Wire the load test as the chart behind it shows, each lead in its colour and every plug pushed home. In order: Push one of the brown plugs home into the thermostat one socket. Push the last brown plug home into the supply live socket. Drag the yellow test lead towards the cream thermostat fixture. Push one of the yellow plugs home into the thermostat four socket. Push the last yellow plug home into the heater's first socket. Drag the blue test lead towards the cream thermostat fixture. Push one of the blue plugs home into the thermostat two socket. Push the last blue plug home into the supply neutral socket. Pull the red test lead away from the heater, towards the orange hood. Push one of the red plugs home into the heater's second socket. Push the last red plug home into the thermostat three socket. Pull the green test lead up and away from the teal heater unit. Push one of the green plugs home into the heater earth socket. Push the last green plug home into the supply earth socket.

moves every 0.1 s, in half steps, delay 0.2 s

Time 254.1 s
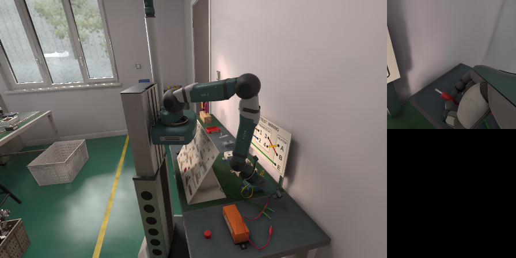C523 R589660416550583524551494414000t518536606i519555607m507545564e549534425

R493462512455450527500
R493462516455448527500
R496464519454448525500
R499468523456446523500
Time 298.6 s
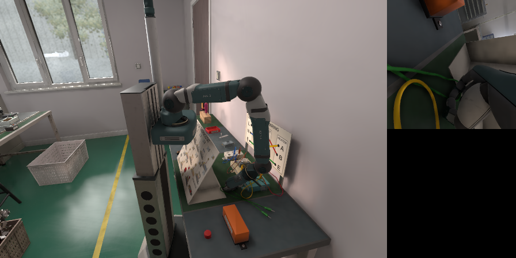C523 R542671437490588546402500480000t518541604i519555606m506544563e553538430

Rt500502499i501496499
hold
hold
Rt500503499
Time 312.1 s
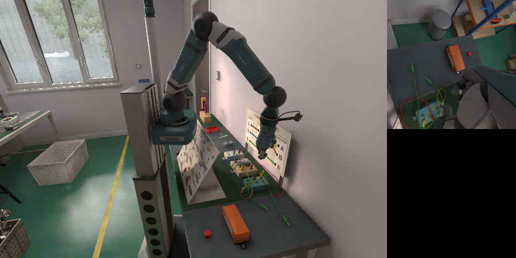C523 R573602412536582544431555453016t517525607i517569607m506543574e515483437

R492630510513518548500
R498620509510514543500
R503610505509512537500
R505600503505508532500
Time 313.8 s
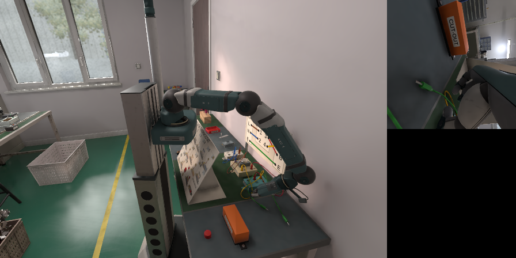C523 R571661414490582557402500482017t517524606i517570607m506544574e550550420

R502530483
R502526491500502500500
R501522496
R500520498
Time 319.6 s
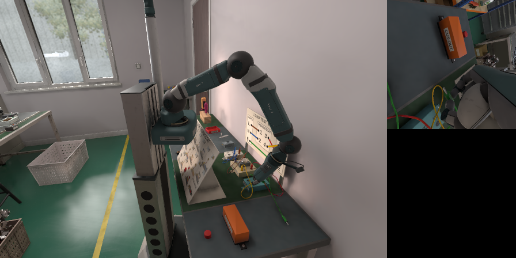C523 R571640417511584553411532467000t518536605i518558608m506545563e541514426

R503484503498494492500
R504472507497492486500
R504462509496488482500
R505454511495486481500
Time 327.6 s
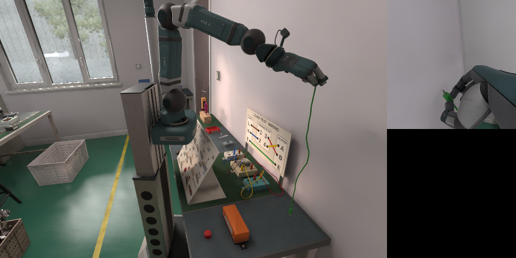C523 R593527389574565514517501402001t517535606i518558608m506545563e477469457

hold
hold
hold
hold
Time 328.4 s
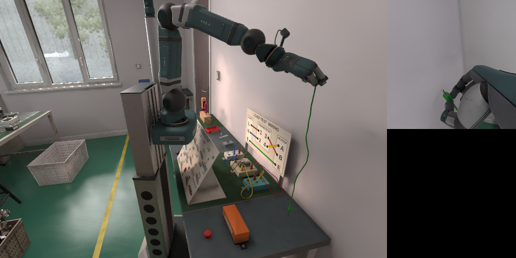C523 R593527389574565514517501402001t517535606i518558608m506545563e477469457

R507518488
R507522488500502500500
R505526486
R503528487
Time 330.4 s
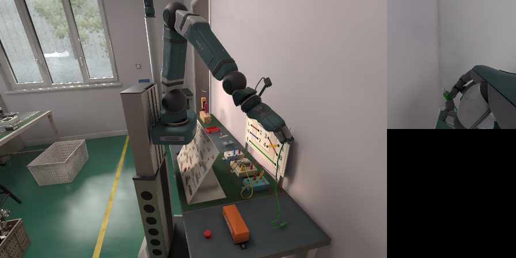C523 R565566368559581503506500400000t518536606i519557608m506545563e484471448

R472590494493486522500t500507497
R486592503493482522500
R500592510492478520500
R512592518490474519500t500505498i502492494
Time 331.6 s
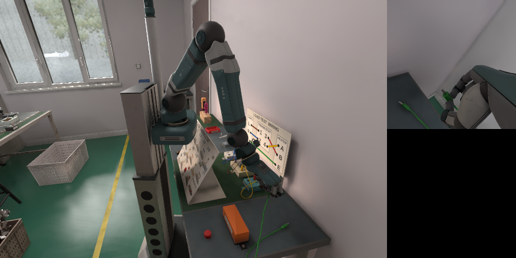C523 R565624376518598503556492417001t518535606i518557608m506545563e514491419

R535566543487464515500t501507497i502492494
R536562547487462513500t500507497i502491494
R538558549485462514500
R538556551487462513500
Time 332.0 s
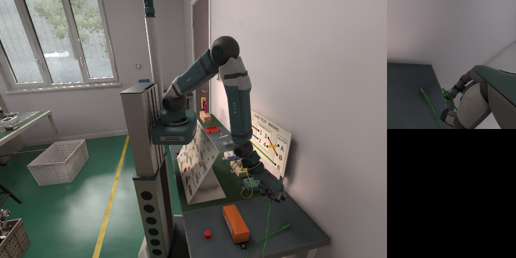C523 R572639385506600496577493436000t518536606i519557607m506545563e526502416

R538554551486462511500
R538550549486464511500
R534546548486466509500
R528540541490470509500t500506498
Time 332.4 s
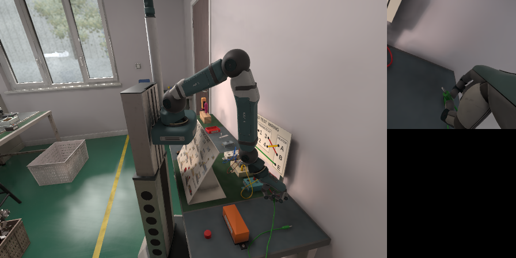C523 R580651394499599486592496461000t518536606i519557607m506545563e536512418

R522532534491476506500t500503500i501494496
R518522523495484503500t500502500i501496497
R512514516497490503500
R506506509
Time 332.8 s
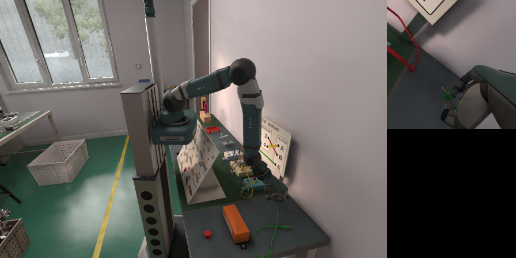C523 R585659402496597477598499481000t518536606i518557607m506545563e543520422

R503502503500498500500
R500500502
hold
hold
R501512504t499502499i500496498m500500501
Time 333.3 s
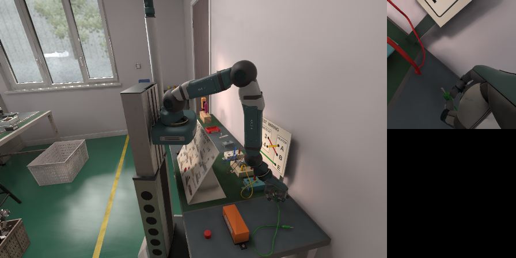C523 R586661403496597476599500484001t518535606i519558607m506545563e545522424

R500526508500498500500i500497498m500500502
R501534512t499501499
R503536512500498500500m500499503
R503534512504504499500t500501500i501498499
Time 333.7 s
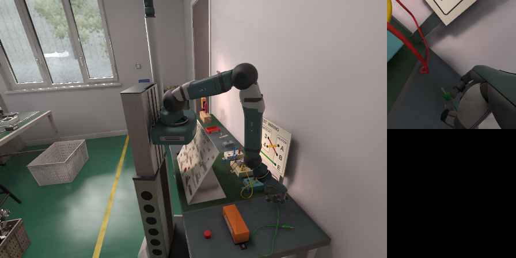C523 R586664404496597476599500485001t518535606i518558608m506545564e546524424

R503528512510512498500
R504516507517524494500m500500502
R501508504525534492500i500498499
R500502502528540489500
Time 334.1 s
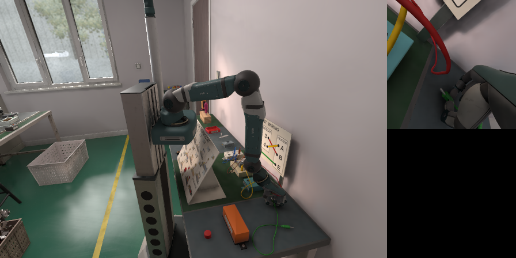C523 R587671407497598482598500480001t518535606i519558608m506544566e548531424

R502502500528542487500
R502502500527542485500
R502502500527542483500
R502502500526542482500t500503499i500498499
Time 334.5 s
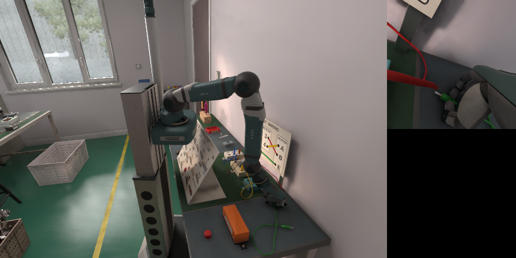C523 R587671408503600502588499452001t517535606i519557607m506544568e548532423

R500502500526542478500t500502499
R500502500525540476500
R500502500524538472500
R500502500522536470500
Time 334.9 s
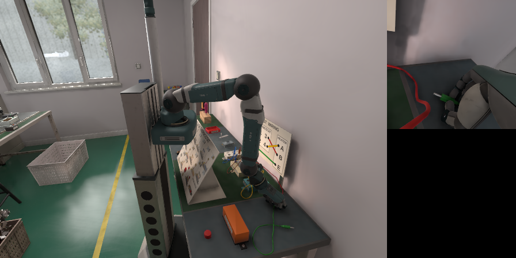C523 R589671409521596518568499427000t517535606i518557607m506544568e548534422

R500504500521534466500t501503499i501497499m500500499
R500504502520532464500
R500504502519526465500t501504499m500501498
R500504500512518473500i500496498m500501498
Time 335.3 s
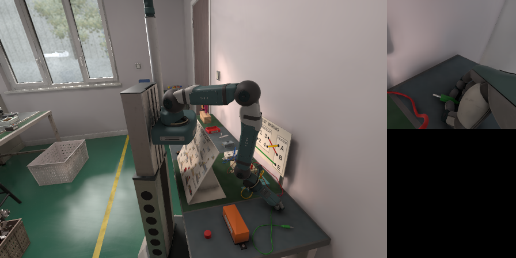C523 R590671409548584524546499411000t517535606i519557607m506544567e549540420

R500504500508512482500m500500497
R500504500504506491500m500500497
hold
R500502500500500500500
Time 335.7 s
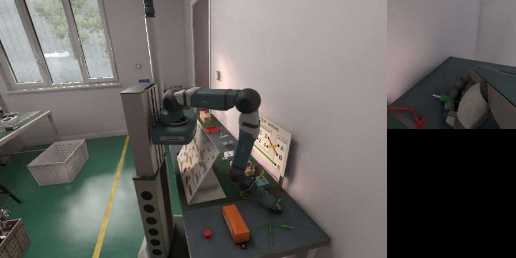C523 R590671409565572524534500406000t517535606i519557607m507544564e550547420

hold
R502500500t501505498
R502484500t501509496i501493496m500500501
R500466500498498500500t502510494i502491495
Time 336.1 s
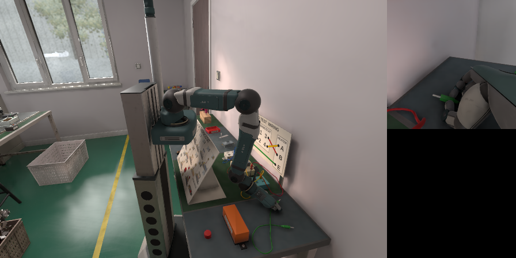C523 R590671409566572524534500406000t517535606i519557607m507545563e550548420

R492448502489492507500t501507497i501493497m500501500
R484438504481482517500t500503498i501496498
R477444507469472528500
R472456513463462533500t500504498i501495497
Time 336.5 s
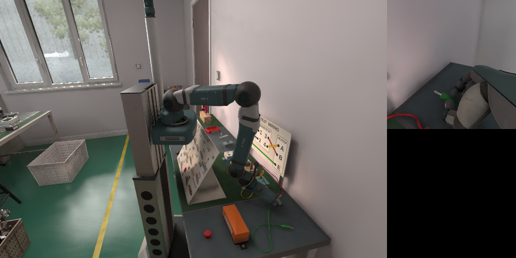C523 R589663409562575522538497407000t518537606i519557607m506545563e549541420

R471462515459456536500i501496498
R473462517459452536500
R475464518459450534500i501495497
R478468521461448534500i500496498
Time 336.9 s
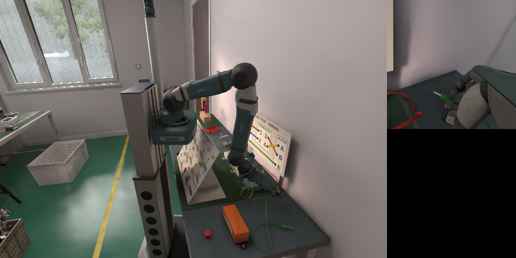C523 R582654411536593513564486425000t518536606i519557607m506546563e545524422

R483472524462446531500
R486474530462444529500
R487480534464442529500
R488484538465440527500
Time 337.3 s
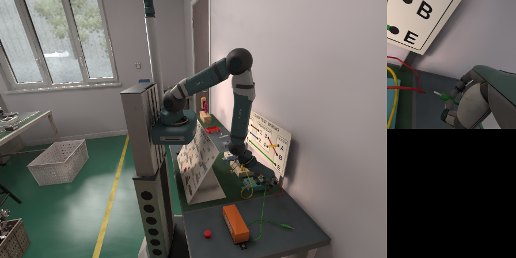C523 R577647415511599493591487460000t518536606i519557607m506546563e541512427

R490488543467440524500
R490492547466438522500
R491494551467438518500
R490498554467438518500
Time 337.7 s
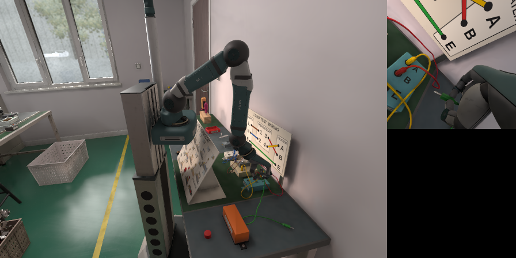C523 R574644421501596472600499499000t518536606i519557607m506546563e539505435

R488500556469436515500
R486502557468436514500
R486508553472442511500
R486516544475450506500
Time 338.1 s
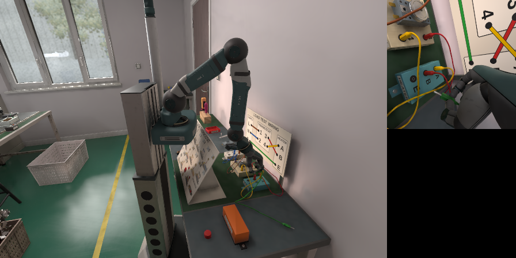C523 R572643433509585448586520547000t518536606i519557607m506546563e540503443

R489526531481464496500
R490536521487476489500
R493538512491486486500
R493532506493492487500
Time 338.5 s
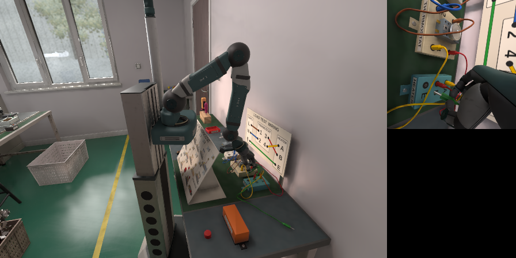C523 R570647440526575439567531568000t518536606i519557607m506546563e544507450

R495518503496496491500
hold
R500500500
hold
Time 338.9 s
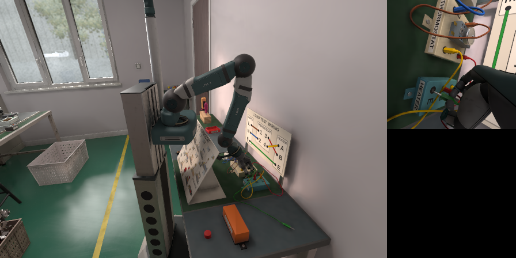C523 R569652441536570438565529570000t518536606i519557607m506546563e551518450

Rt500504499
R498504500498500492500
R497508503496498482500
R495512503495496477500
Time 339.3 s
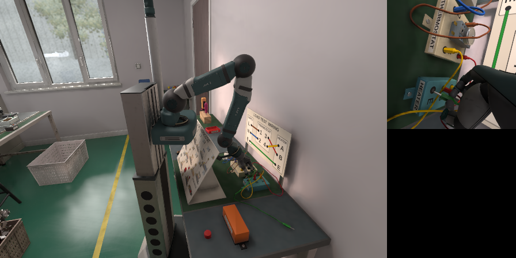C523 R569652441536569438565529570000t518536606i519557607m506546563e551518450

R497512503496498472500
R502508500498500476500i501495497
R509502496500502484500
R513500495503504487500
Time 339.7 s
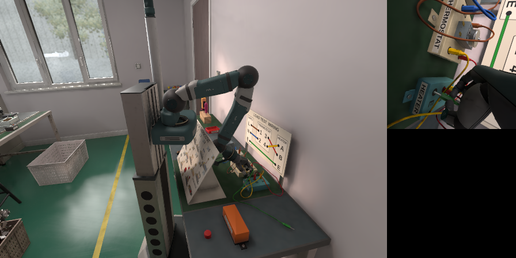C523 R568654442548560436569519570000t518536606i519557607m506546563e555529450

R511500495504504489500
R506500499
R502498500500500498500
hold
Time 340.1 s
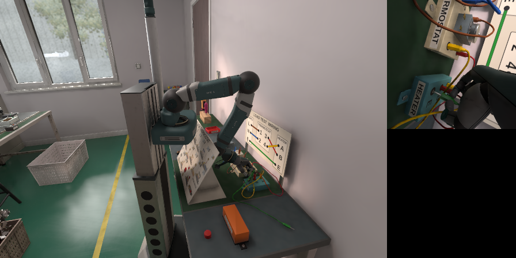C523 R571654441552557436572512569000t518536606i519557607m506546563e557535450

R500500500
hold
R500500500501502498500
R498500499503504497500
R498502499503502497500
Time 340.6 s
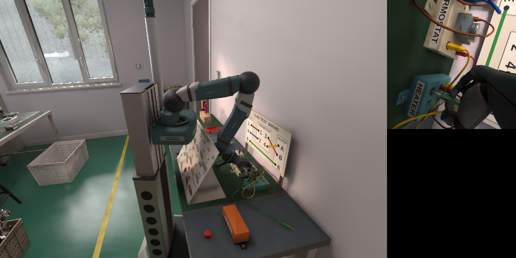C523 R571654441552556436572511569000t518536606i519557607m506546563e557535450

R498504500
R498506500
R500506500
R500506500
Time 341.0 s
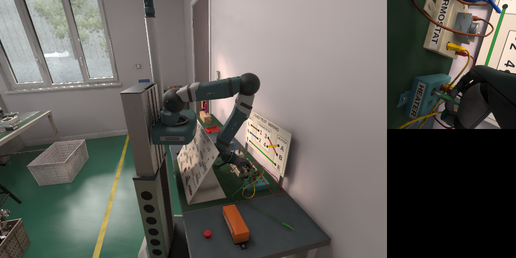C523 R571655441552557436573509568000t518536606i519557607m506546563e557537449

R500504500
hold
R498502500t500505497
Rt500506496i501494496
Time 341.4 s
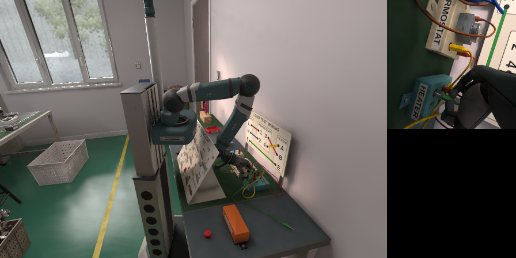C523 R571656441552557436573509568000t518536606i519557607m506546563e557538449

Rt500507496i501493496
Rt501508496i502492495
Rt501509496i502491495
Rt501510495i502490494
